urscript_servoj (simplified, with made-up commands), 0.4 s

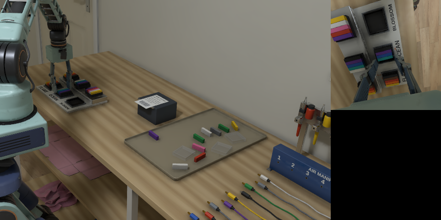R joints -56 60 -2 70 2 49 -41, 386 508 809, 1 0 -100, -100 -9 -1, 57. Torso joints 368. Base. Camera -224 -1047 1533, 54 71 -45, 81 -58 6
servoj([-0.9842, 1.0559, -0.0388, 1.2215, 0.0376, 0.8588, -0.7212])
rq_move(149)
set_torso([0.368])
set_base([0.000, 0.000, 0.0000])

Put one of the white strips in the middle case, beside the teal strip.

servoj([-0.9662, 0.9564, -0.0401, 1.2870, 0.0355, 0.8989, -0.7164])
rq_move(143)
